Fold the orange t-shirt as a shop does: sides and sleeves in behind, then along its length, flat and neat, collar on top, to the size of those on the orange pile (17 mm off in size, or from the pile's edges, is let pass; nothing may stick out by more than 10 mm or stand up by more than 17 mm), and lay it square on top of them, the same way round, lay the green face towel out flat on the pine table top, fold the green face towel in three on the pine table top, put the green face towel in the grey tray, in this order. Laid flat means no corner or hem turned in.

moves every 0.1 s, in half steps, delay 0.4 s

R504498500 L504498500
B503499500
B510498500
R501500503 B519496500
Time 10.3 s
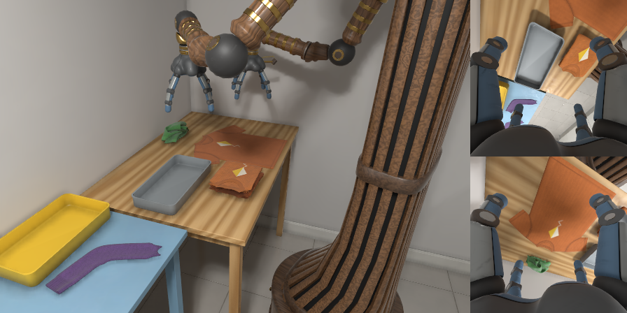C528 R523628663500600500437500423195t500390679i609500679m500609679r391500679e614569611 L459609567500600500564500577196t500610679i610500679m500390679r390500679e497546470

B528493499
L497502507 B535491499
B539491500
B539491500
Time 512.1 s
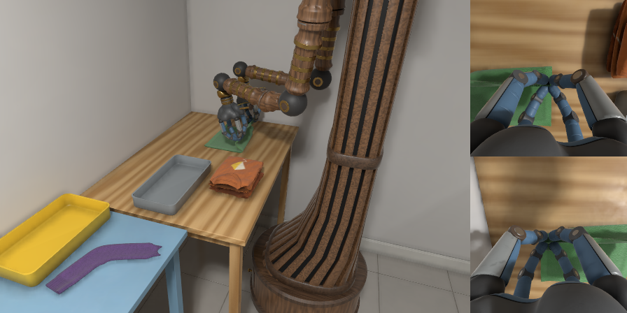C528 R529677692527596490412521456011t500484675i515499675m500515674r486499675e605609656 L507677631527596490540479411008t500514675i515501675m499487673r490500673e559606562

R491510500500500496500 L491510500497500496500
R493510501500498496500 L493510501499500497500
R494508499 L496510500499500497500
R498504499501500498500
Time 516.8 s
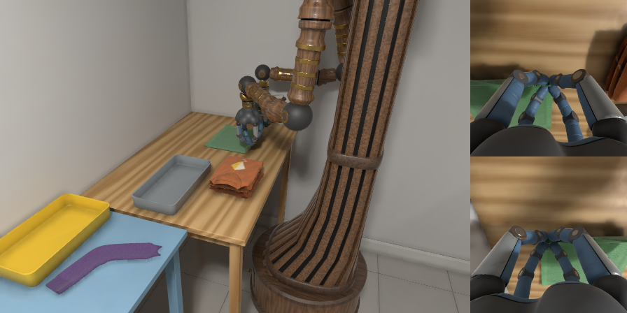C528 R545681686510599497410507458011t500485675i514499675m500515675r486499675e639603665 L523680625509600497542493410008t500514675i515501675m499487674r490500673e557609532

R477502507499500488500 L474500508495500491500
R474504508499500488500 L473502509496500489500
R474504508496500489500 L474504508496500489500
R477504507498500490500 L476506508497500492500e504490562
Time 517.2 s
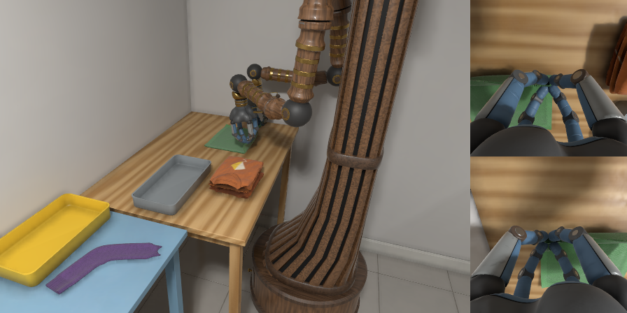C528 R540680688518598493411513457011t500485675i514498675m500515675r486499675e627606663 L518679627517598494541487410008t500515675i515501675m499487673r490500673e559609541

R480506506499500493500 L477508507496500494500t500495498
R481506507499500493500 L482510505496500494500
R484508506499500493500 L483510503496500494500
R483510503498500495500 L485512504498500495500i490499495
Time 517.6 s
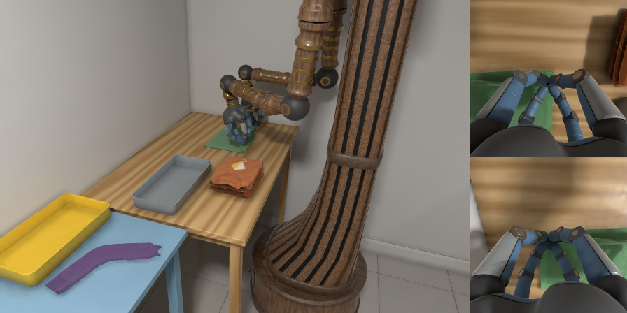C528 R534681690526596490412519457011t500485675i514498675m500515674r486499675e613609659 L512679629525596491540481410008t500515675i515501675m499487673r490500673e559608554

R486508502500500496500 L486512502498500495500r506500497
R488506501500500496500 L490512502
R493506501 L493508501499500497500t500495497i490499494m501508496
L498504499
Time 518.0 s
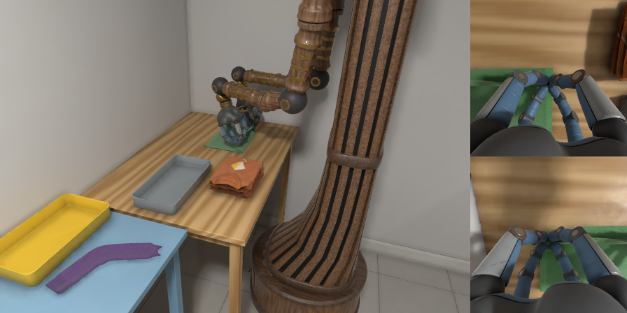C528 R530683691532594488413524457011t500485676i514498675m500515674r486499675e602609656 L507682631531594488538476411008t500514675i515501675m499487673r490500673e559605565

hold
R501498498
L501498498
hold
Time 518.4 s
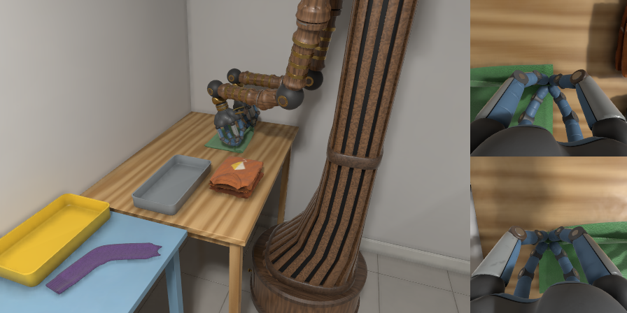C528 R527685692534593487414526457011t500484676i514498675m500515674r486499675e595609654 L505684632534593487538474411008t500514675i514501675m498487674r490500673e557603571

R498498499 L498500499
R496500500 L496500500
R496500500 L491500500
R493500501 L490500502
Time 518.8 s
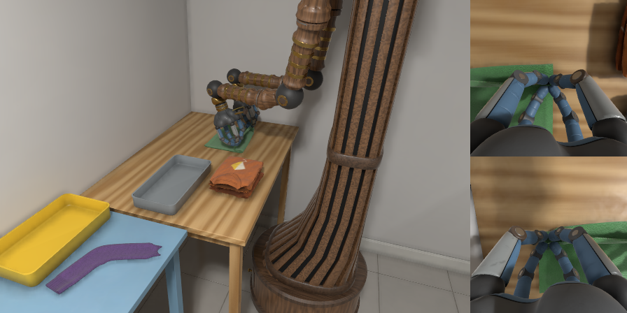C528 R527685692534593487414526456011t500484676i514498675m500515674r486499675e595609654 L505685632535593487537474411008t500514675i514501675m498487674r490500673e556603571

R490500502 L488500501
R490500502 L488502501
R490500502 L488504503
R490502502 L488504503
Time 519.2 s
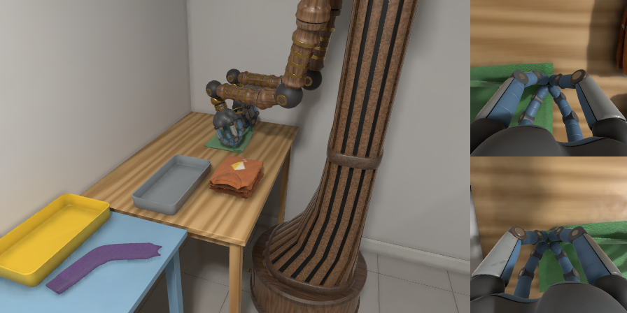C528 R526686693534593487414526456011t500484676i514498675m500515674r486499675e594609654 L504685632535593487537474411008t500514675i514501675m498487674r490500673e556603573

R490502502 L488504503
R492502503 L488504501
R493504501 L490504502
R494504499 L493504501
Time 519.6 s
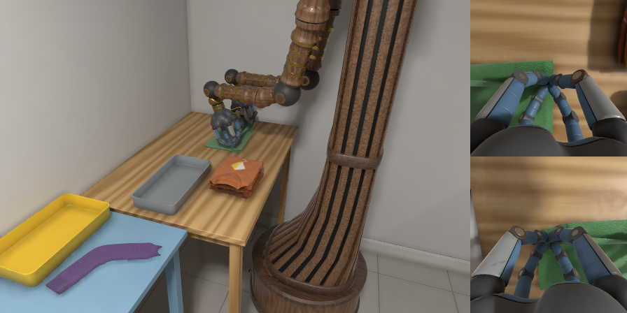C528 R524686694534593487414526457011t500484676i514498675m500515674r486499675e591608653 L500686633535593487537474411008t500514675i514501675m498487674r490500673e554602576

R494502499 L493504501
R496500500 L494504499
hold
hold
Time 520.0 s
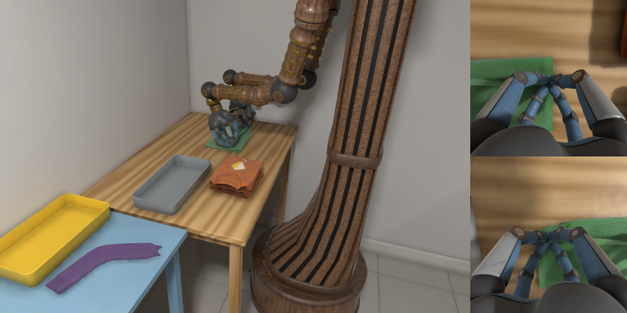C528 R521687694534593487414526456011t500484676i514498675m500515674r486499675e587608652 L498687634535593487537473411008t500514675i514501675m498487674r490500673e552600578

hold
hold
R504496497 L504496497
R506492496 L504492497
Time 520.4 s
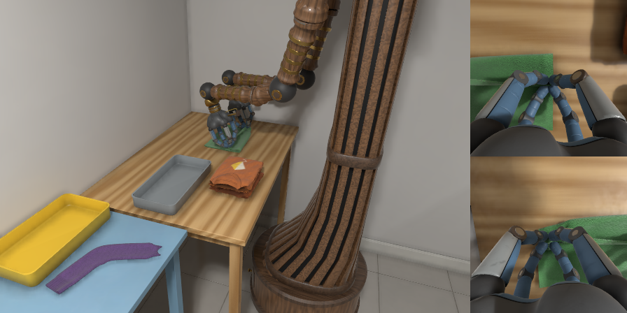C528 R520688695534593487414526456011t500484676i514498675m500515674r486499675e586608652 L496688635535593487537474411008t500514675i514501675m498487674r490500673e551600580

R510490494501498503500 L504490495
R512488493502498505500 L507490495
R512486493502500505500 L509490495
R514486494500500504500 L509488495
R515486492502500505500 L512488494
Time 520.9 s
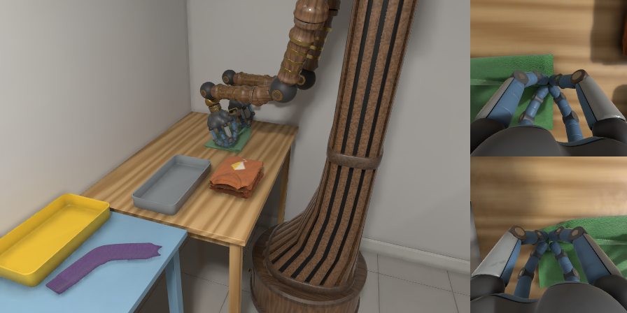C528 R521687695534593487414526456011t500484676i514498675m500515674r486499675e587608652 L497688635535593487537474411008t500514675i514501675m498487674r490500673e551600579

R515488492502500505500 L512488494
R517490493502500505500 L510490494
R518490491502500505500 L510490494
R518490491501500507500 L512490493
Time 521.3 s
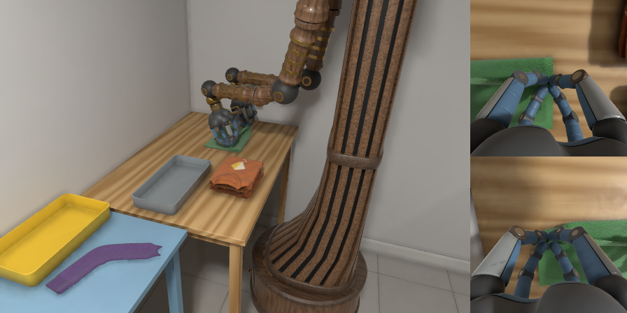C528 R523685694531594489413523456011t500485676i514498675m500515674r486499675e594609654 L498685634535593487537474411008t500514675i514501675m498487674r490500673e553601577

R520492492503500508500 L514492494
R518494491504500506500e538498518 L512492494
R515494492502500505500 L512494494
R512494493500500504500 L510496494
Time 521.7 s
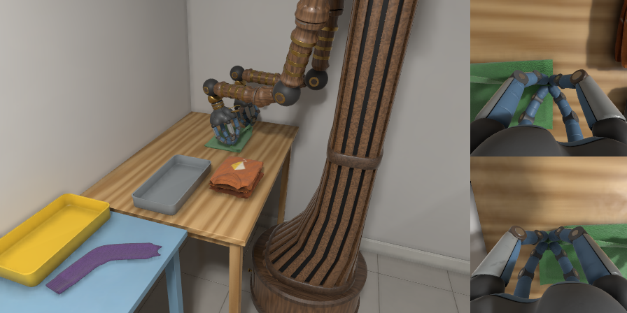C528 R526682692527596491412520456011t500485675i514498675m500515674r486499675e603609656 L500683633535593487538474411008t500514675i514501675m498487674r490500673e554602575

R512496494500500504500 L507496495
hold
hold
hold
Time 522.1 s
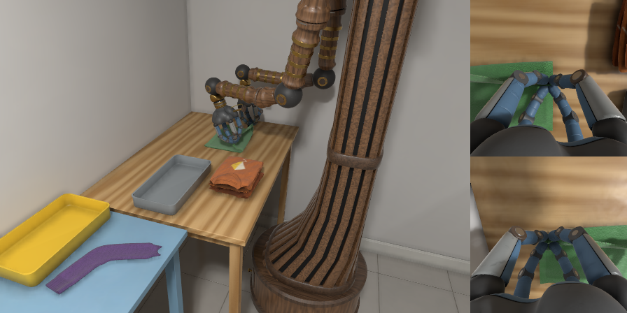C528 R530681691522597493411517457011t500485675i514498675m500515674r486499675e612609660 L503682633535593487537474411008t500514675i514501675m498487674r490500673e556603572

hold
R506498496
R510498494 L501500498
R512498493
R514498494 L498500499
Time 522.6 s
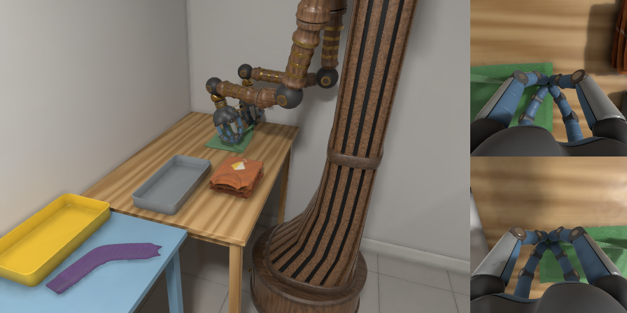C528 R531681690520598493411515457011t500485675i514498675m500515674r486499675e615608661 L504681632535593487537474411008t500514675i514501675m498487674r490500673e556603572

R515498492 L496502498
R516498490 L496502498
R516498490 L498500499
R515498492500502500500 L498500499
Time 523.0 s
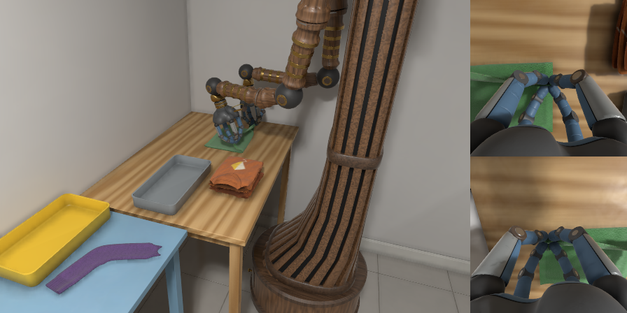C528 R533681690520598493411515457011t500485675i514498675m500515674r486499675e618608661 L504681632535593487537474411008t500514675i514501675m498487674r490500673e556603572

R513498495 L498500499
R511498496
hold
hold
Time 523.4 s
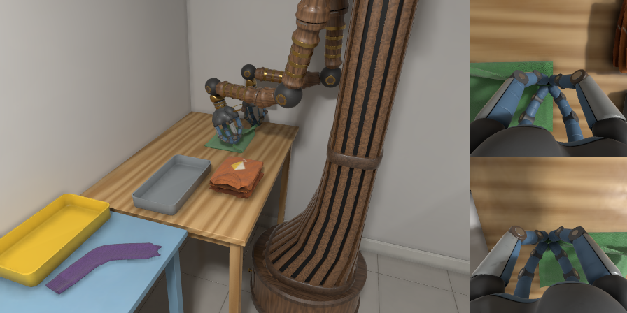C528 R535681688520598493411515457011t500485675i514498675m500515674r486499675e622607663 L503682633535593487537474411008t500514675i514501675m498487674r490500673e555603573

hold
R499494497 L498498499
R496492498499498502500 L497496501501500503500
R494494499 L499496502502500505500t500495498i491499495m501507497
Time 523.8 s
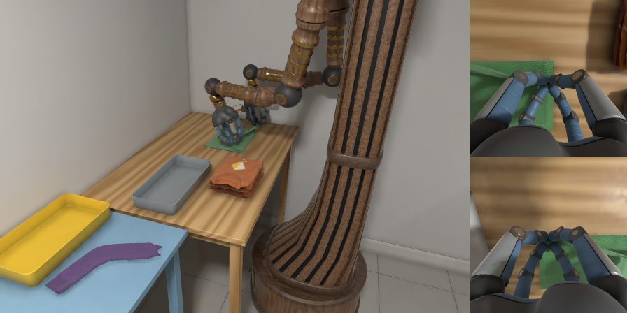C528 R538681687520598493411515457011t500485675i514498675m500515675r486499675e624607663 L502682633535593487537474411008t500514675i514501675m499487674r490500673e555603573

R495498497501500503500 L501498503502500505500r505500498
R495500497t500503499i494502497m500495498r507501497 L500500504502500505500t500498499i495499497m501503499r501500500
R494500499501500503500t500496502i503502501m500503502r497501501 L500500504504500506500t500505501i503499500m501495502r493500503
R492500498503500504500t500491503i510502503m500509504r491501503 L498500504504500506500t500510503i509499503m501489504r487500505
R492500498503500504500i510501504m500509504r490501503 L498500504504500506500m502490504r488500505
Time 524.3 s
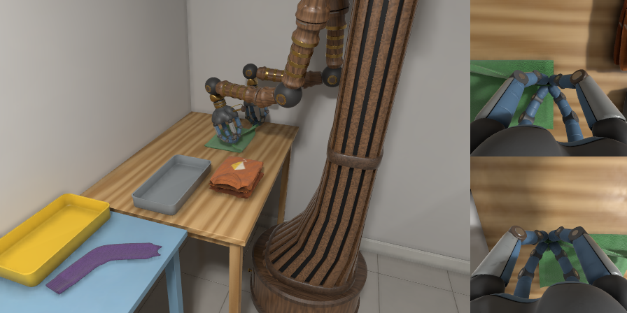C528 R537680688519598492411514457011t500485675i514498675m500515675r486499675e623607663 L502682634533594488538475411008t500514675i514501675m499487674r490500673e556603573

R492500498501500503500t500492502i511501503m500510503r489500503 L501500503504500506500t500508502i511499503m501489503r489500503
R491500500500500504500t500497501i505500501m500504501r495500501 L501502503503500508500t500504500i505500501m500495501r495500501
R488502501502500505500t500495500i506500500m500506500r494500500 L500502504505500509500t500506500i507500500m500494500r493500500
R486502502504500506500t500498500i502500500m500502500r498500500 L499500506505500509500t500502500i502500500m500498500r497500500
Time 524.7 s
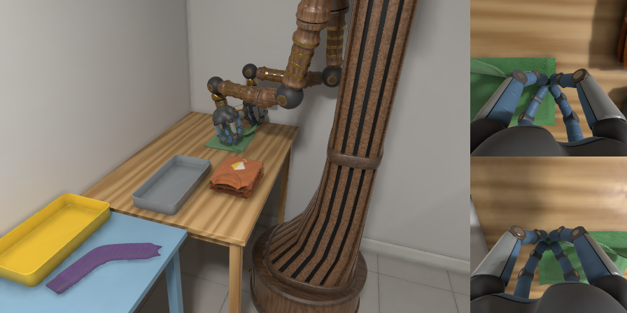C528 R535680688517598494411513457018t500481677i517500676m500518677r482500677e623607663 L501682635529595489539478410017t500519677i518501676m499483676r484500676e556603571

R482502500504500506500t500494500i506500500m500506500r494500500 L497502505504500511500t500506500i506500500m500494500r494500500
R482502500502500505500t500498500i502500500m500502500r498500500 L497502505504500511500t500503500i503500500m500496500r497500500
R481504502502500505500t500494500i506500500m500506500r494500500 L497502505504500511500t500506500i506500500m500493500r493500500
R483504503504500506500i505500500 L497502507505500509500i505500500r495500500
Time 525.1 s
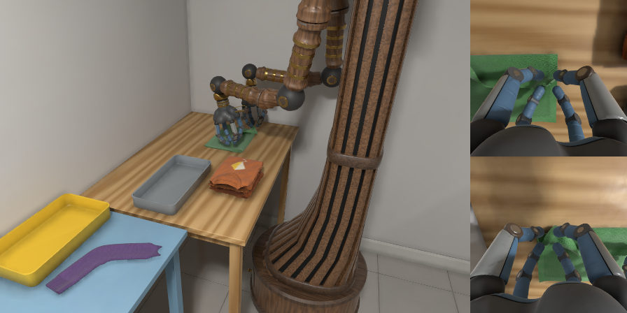C528 R532681688514599494410510457034t500473679i527500679m500527679r473500679e622607663 L501683636523597492540483410035t500527678i527500679m500473678r474500679e558604568

R489500499t500496500r496500500
L501500498501500503500
hold
hold
